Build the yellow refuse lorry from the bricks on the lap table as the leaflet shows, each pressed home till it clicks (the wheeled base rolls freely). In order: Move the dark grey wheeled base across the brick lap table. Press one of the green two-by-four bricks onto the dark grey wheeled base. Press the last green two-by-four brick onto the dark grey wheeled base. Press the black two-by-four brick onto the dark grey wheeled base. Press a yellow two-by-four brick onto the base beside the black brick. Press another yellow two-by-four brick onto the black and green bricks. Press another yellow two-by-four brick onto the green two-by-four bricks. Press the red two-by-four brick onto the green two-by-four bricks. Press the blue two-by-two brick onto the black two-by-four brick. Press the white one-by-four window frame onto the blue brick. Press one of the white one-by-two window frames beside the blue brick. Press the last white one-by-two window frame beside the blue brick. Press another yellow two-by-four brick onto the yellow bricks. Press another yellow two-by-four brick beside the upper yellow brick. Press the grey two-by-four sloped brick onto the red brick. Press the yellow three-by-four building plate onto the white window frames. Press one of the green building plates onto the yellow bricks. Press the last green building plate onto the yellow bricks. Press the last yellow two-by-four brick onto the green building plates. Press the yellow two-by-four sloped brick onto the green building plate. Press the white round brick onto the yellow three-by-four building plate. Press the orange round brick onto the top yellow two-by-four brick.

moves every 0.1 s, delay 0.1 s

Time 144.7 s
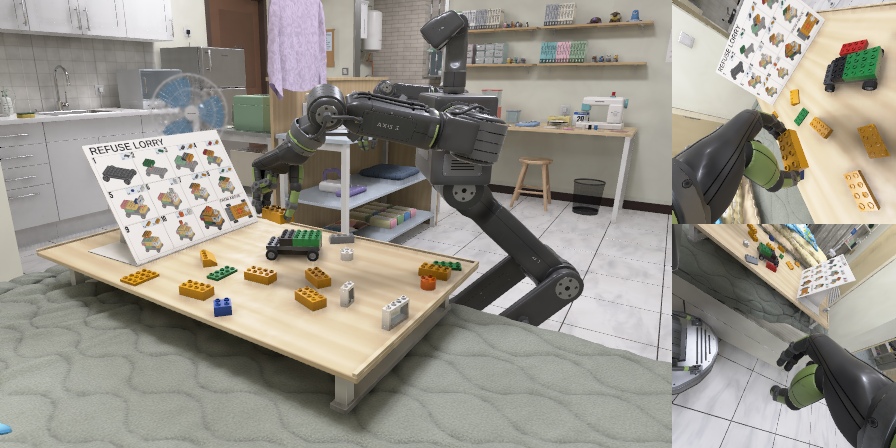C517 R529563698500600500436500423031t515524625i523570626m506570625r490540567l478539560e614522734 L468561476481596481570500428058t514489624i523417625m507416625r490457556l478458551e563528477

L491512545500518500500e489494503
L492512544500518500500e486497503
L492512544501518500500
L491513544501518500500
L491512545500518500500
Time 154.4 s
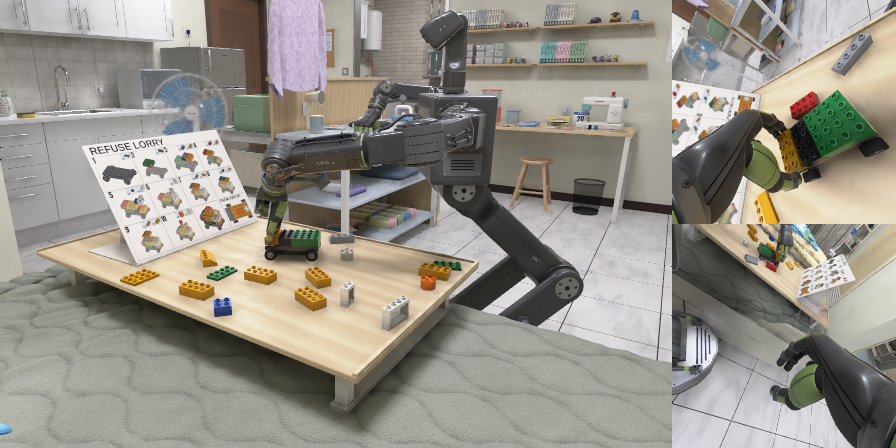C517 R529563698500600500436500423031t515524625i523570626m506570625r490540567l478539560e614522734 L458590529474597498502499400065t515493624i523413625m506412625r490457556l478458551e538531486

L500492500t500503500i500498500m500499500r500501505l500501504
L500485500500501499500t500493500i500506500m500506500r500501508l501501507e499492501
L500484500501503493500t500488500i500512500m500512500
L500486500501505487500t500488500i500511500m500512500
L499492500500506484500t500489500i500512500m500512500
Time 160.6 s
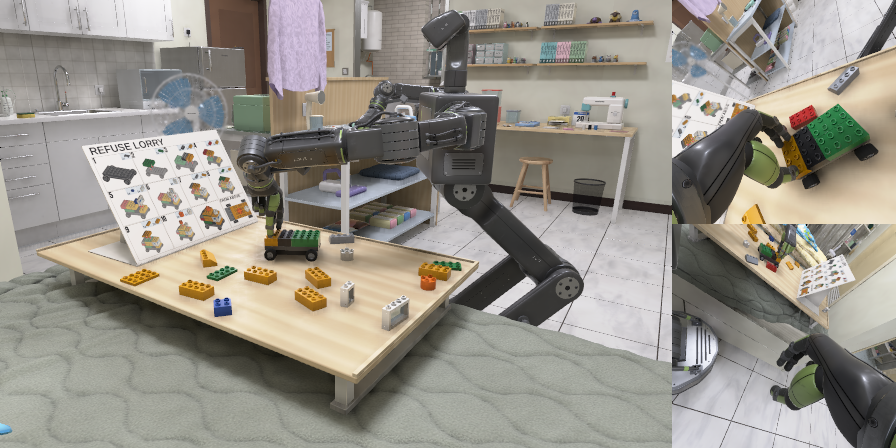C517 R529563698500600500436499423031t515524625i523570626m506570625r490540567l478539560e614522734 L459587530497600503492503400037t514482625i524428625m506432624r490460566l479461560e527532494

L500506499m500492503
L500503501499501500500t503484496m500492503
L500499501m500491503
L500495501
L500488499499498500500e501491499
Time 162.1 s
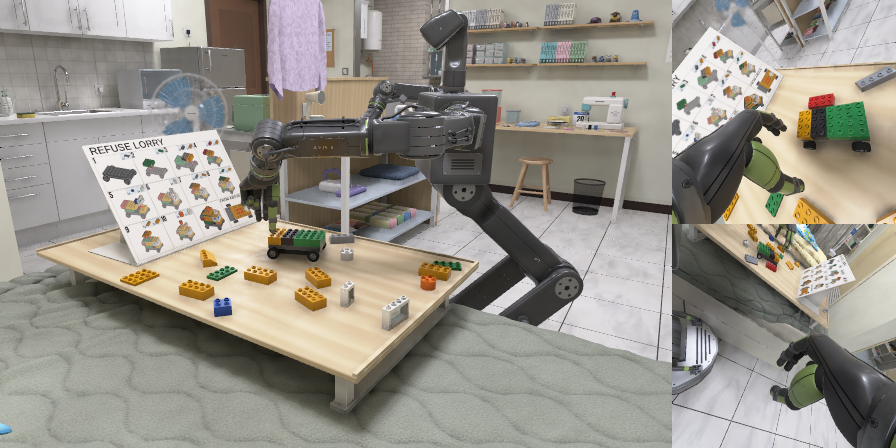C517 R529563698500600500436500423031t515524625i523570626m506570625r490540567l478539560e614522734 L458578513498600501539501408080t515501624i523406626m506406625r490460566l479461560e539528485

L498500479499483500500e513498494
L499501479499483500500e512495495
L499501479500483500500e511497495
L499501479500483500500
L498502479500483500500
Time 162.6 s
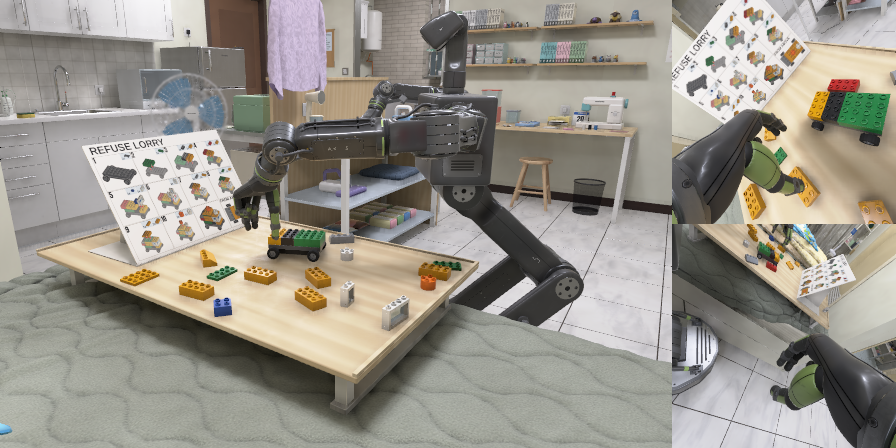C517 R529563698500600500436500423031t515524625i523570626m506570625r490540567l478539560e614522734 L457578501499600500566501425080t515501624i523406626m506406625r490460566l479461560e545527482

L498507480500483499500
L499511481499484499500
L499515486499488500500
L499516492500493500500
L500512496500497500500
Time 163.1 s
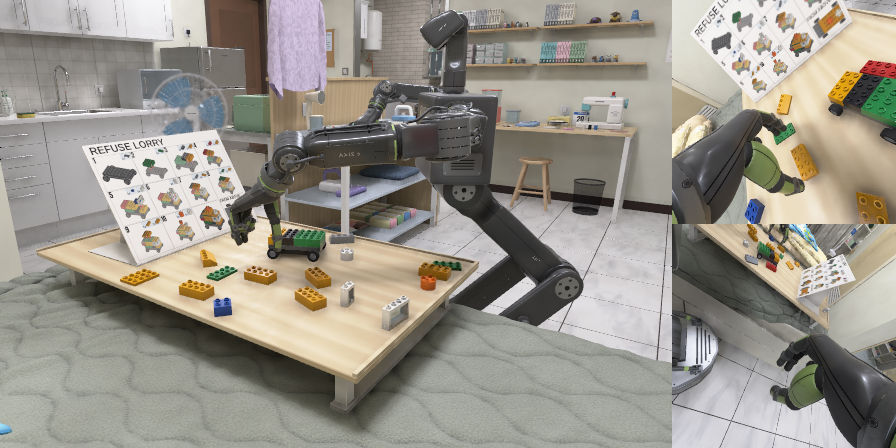C517 R529563698500600500436500423031t515524625i523570626m506570625r490540567l478539560e614522734 L456583491500600500585500448080t515501624i523406626m506406625r490460566l479461560e549528481

hold
L500500500
hold
hold
L500508500
L500516500499500500500
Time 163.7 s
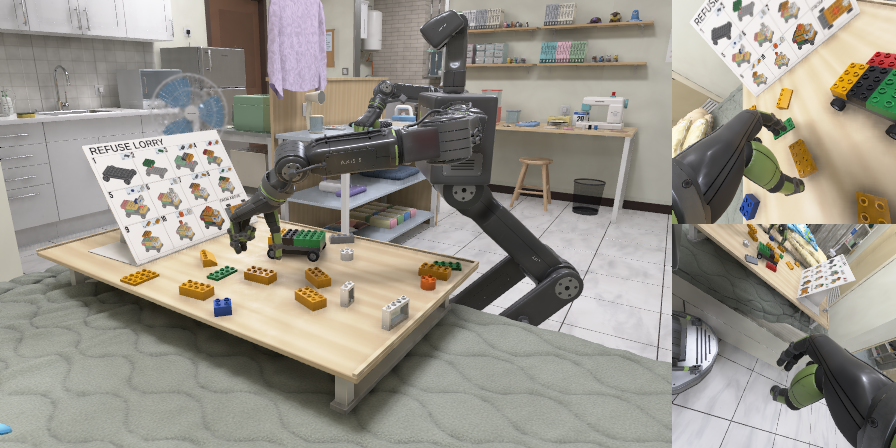C517 R529563698500600500436500423031t515524625i523570626m506570625r490540567l478539560e614522734 L456586490500600500587500450080t515501624i523406626m506406625r490460566l479461560e549529481

L499522501
L499523501
L500519500500501500500
L500512501
L500505501
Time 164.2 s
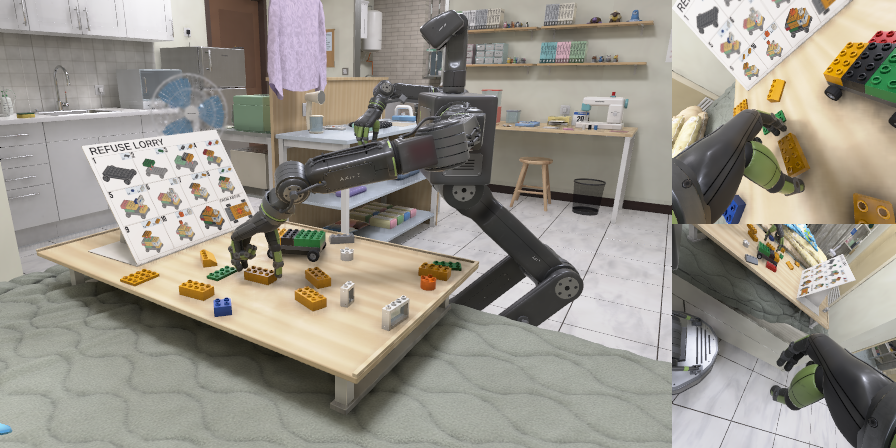C517 R529563698500600500436500423031t515524625i523570626m506570625r490540567l478539560e614522734 L456596490500600500587499450080t515501624i523406626m506406625r490460566l479461560e548532481

hold
L500500500
Lt500495500i501504500m500505500
hold
Lt500495500i500504500m500505500
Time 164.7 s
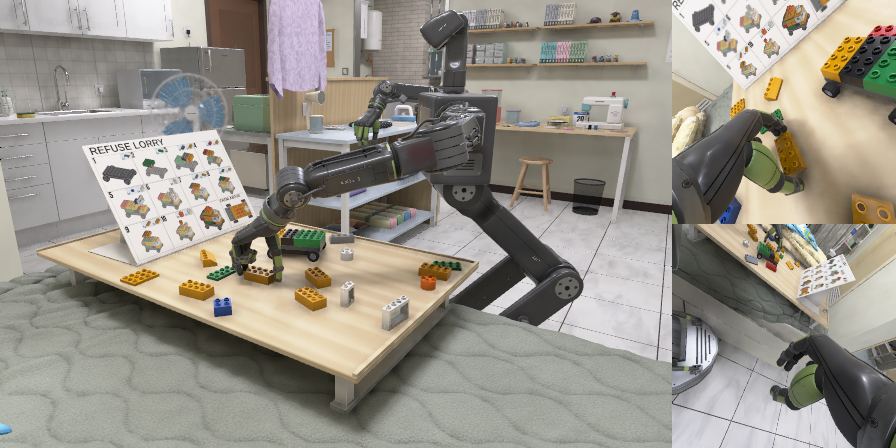C517 R529563698500600500436500423031t515524625i523570626m506570625r490540567l478539560e614522734 L456599490500600500586500450075t515499624i524408626m506408625r490460566l479461560e548533481

Lt500495500i500505500m500505500
Lt500495500m500505500
Lt500496500i500505500m500505500
Lt500496500i500505500m500505500
Lt500501500i500505500m500505500
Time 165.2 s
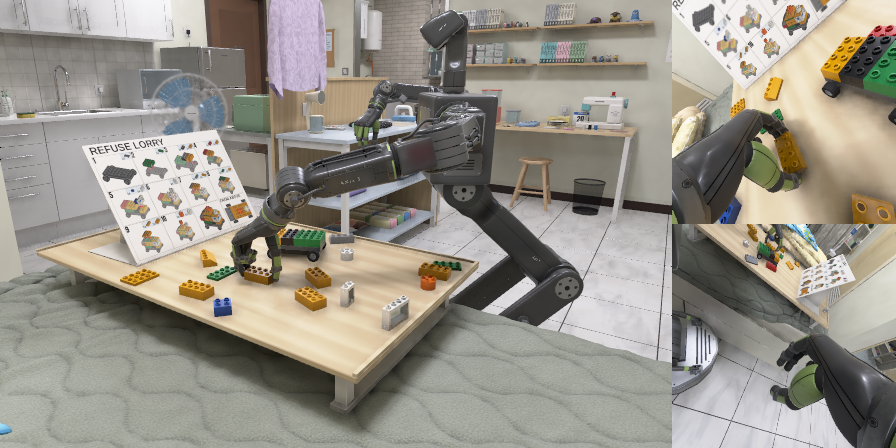C517 R529563698500600500436500423031t515524625i523570626m506570625r490540567l478539560e614522734 L456599490500600500586500450062t515492624i524415625m506415626r490460566l479461560e548533481

Lt500495500i500502500m500502499
Lt501481499i499506500m500507499r500499498l500500498
Lt502469496i499511499m500511498r500500497l501500497
Lt502467494i499515498m500515497r500500497
Lt502467494i499517498m500518496r500500497l501499497
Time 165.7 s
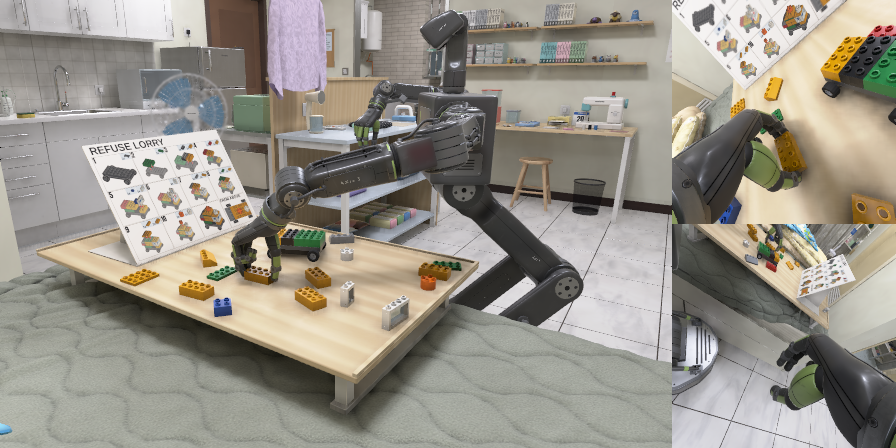C517 R529563698500600500436500423031t515524625i523570626m506570625r490540567l478539560e614522734 L456599490500600500586500450058t515490625i524417626m506417625r490460564l479461557e548533481

Li499518498r500500497
Lr500500497l500500498
Lt502467493i498517498m499517496r500500497l500500498
hold
L500493502500501500500r500499497l500499498
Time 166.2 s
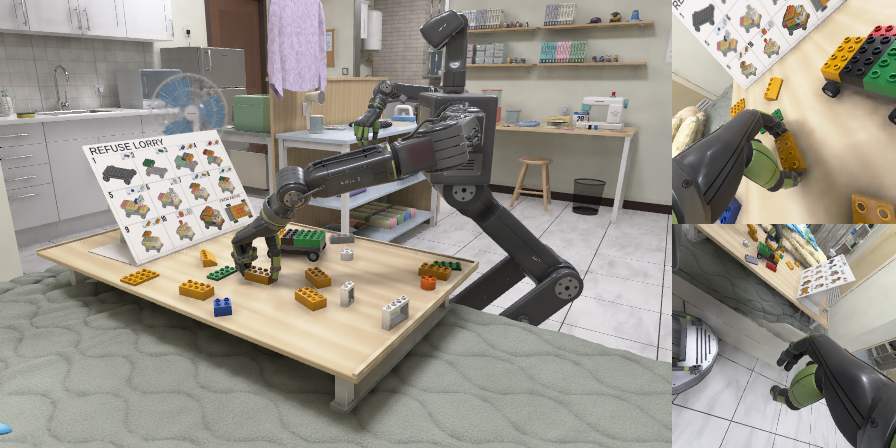C517 R529563698500600500436500423031t515524625i523570626m506570625r490540567l478539560e614522734 L456599490500600500586500450058t515490625i524417626m507417625r490460559l479460554e548533481

L502481506500504500500
L504473511500510500500
Re500500500 L506472517500515500500r499499499l500499499e500490500
L508475520500517499500
L508479521500518499500
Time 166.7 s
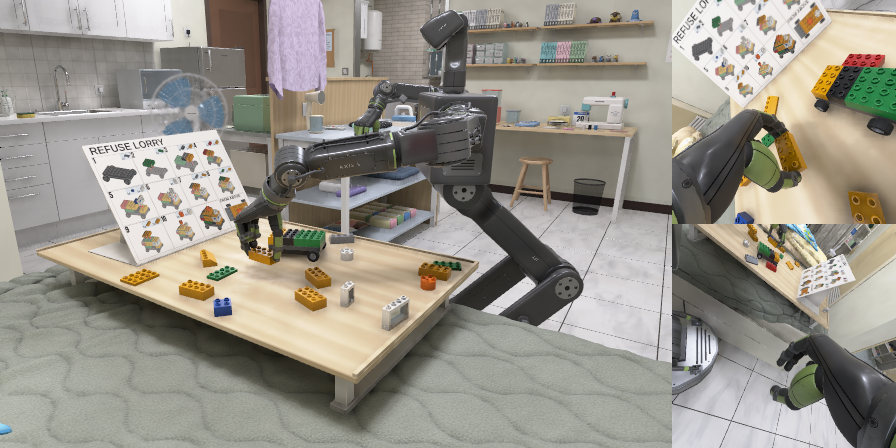C517 R529563698500600500436500423031t515524625i523570626m506570625r490540567l478539560e614522734 L459588496500600499577500436058t515490624i524417626m506417625r490459557l478459552e549530481

L508483521500519499500r500499499
L508483522500519499500
L508483522500518499500
L508484521500518499500
L509488521500519499500
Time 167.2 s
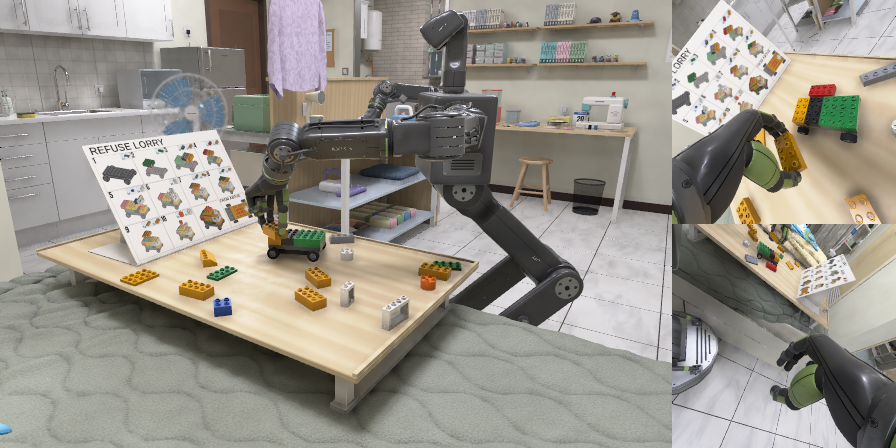C517 R529563698500600500436500423031t515524625i523570626m506570625r490540567l478539560e614522734 L464578507500600498550498413058t515490624i524417626m506417625r490458556l478458551e547527482

L509493521501519499500
L508496521501518499500
L508498521500518499500
L508499521500518499500
L508499520500518500500e491496505
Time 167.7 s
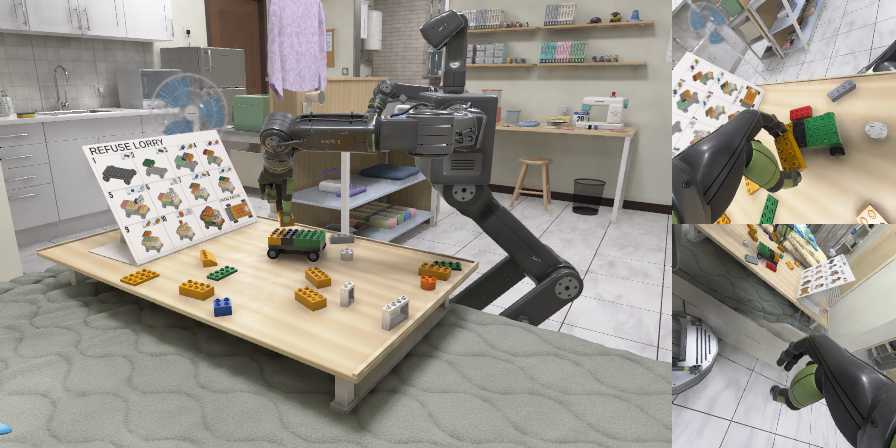C517 R529563698500600500436500423031t515524625i523570626m506570625r490540567l478539560e614522734 L469575519500600498516498401058t515490624i524417626m506417625r490458556l478458551e542527484

L508502520500518500500
L508506519500517499500
L507512516500514499500
L505516510500509500500
L502513505500505500500
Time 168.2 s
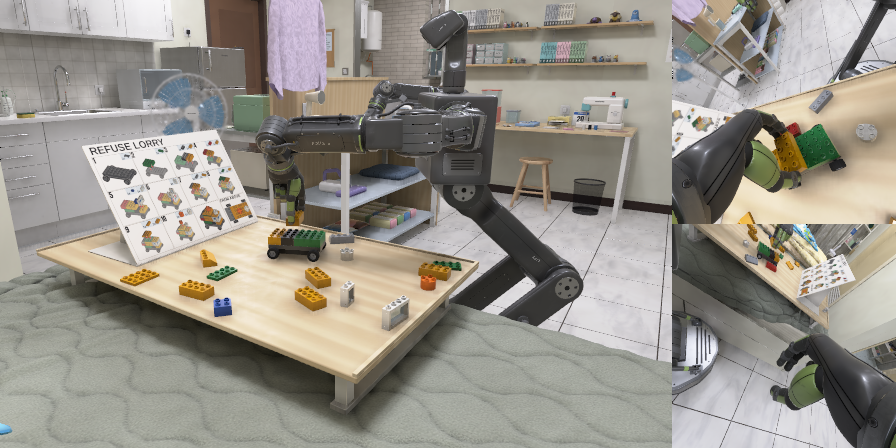C517 R529563698500600500436500423031t515524625i523570626m506570625r490540567l478539560e614522734 L473579528500600497485497401058t515490624i524417626m506417625r490458556l478458551e537527487

L501506502
hold
hold
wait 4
L500505500501501501500
L501509500501502502500
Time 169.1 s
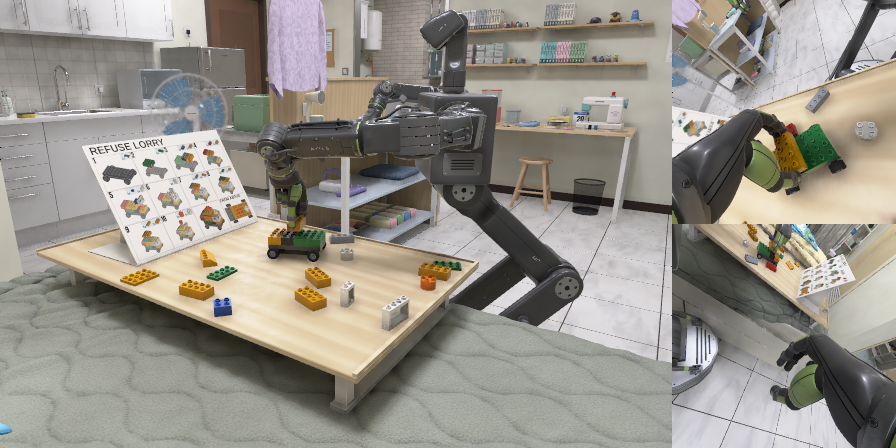C517 R529563698500600500436500423031t515524625i523570626m506570625r490540567l478539560e614522734 L473582529500600497483498402058t515490624i524417626m506417625r490458556l478458551e536528487

L501506500
L500501500500501501500
hold
hold
hold
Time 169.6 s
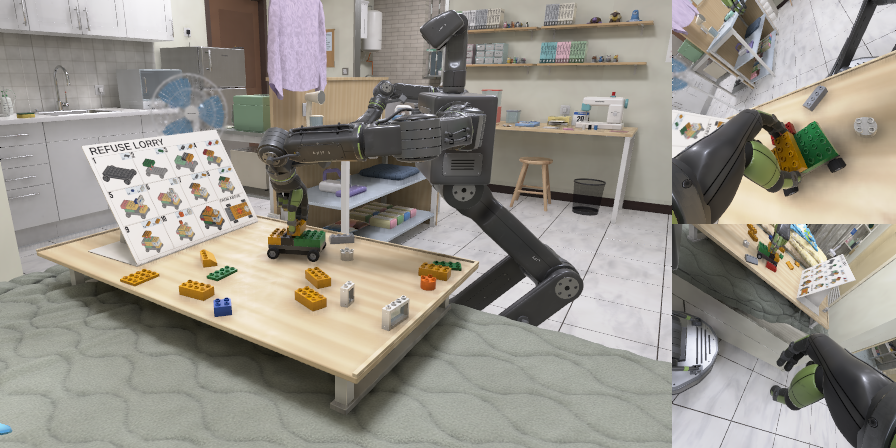C517 R529563698500600500436500423031t515524625i523570626m506570625r490540567l478539560e614522734 L474584529498600498481498402058t515490624i524417626m506417625r490458556l478458551e537529487

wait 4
L500500501500500499500
L500501501501500499500
hold
hold
L500501500
L500502500
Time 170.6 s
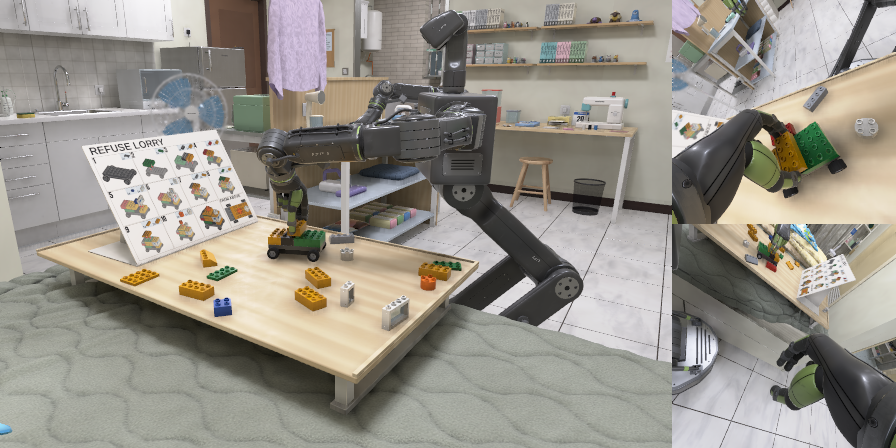C517 R529563698500600500436500423031t515524625i523570626m506570625r490540567l478539560e614522734 L474585530499600499481499402058t515490624i524417626m506417625r490458556l478458551e536529487

L500503500
L500505499
L500507499
L500509498
hold
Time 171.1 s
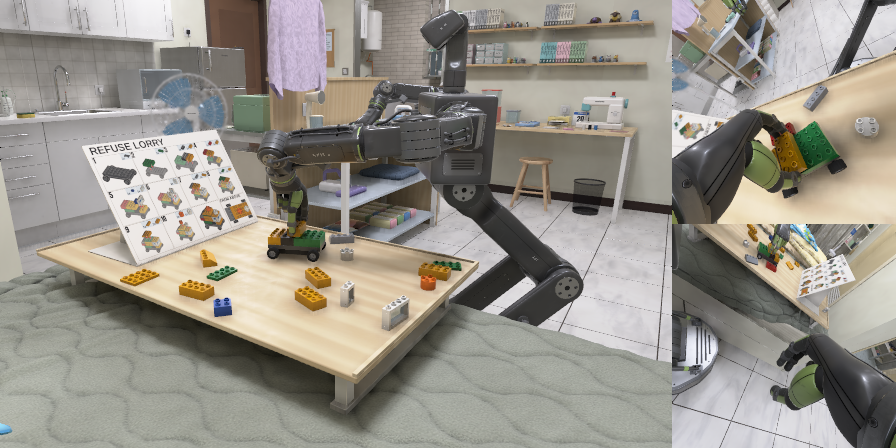C517 R529563698500600500436500423031t515524625i523570626m506570625r490540567l478539560e614522734 L474585530498600499481499402058t515490624i524418626m506418625r490458556l478458551e536530487

hold
hold
hold
hold
L500504499t502469495i499515498m499515497r500499500
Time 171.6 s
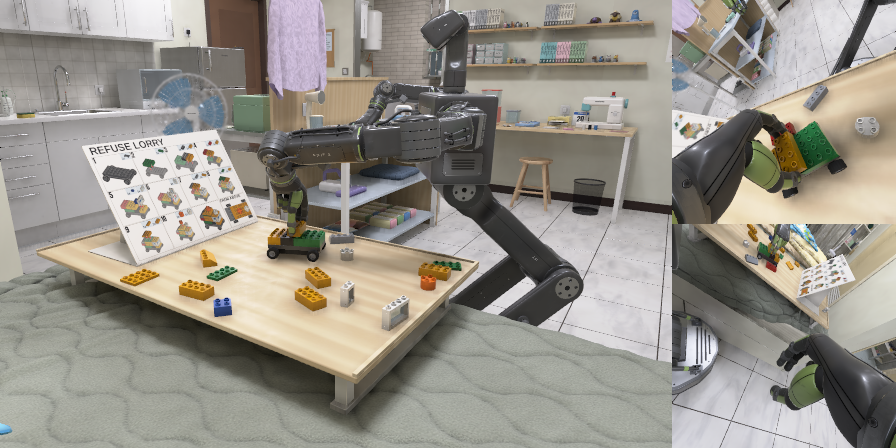C517 R529563698500600500436500423031t515524625i523570626m506570625r490540567l478539560e614522734 L474585530498600499481499402058t515490624i523418625m506418625r490458556l478458551e536530487

L500501500t502471495i500514498m499514497
L499499500t502473496i500513499m500513498
Lt502474496i499512499m500512498
L500499500i499512499
L500499500t502475497
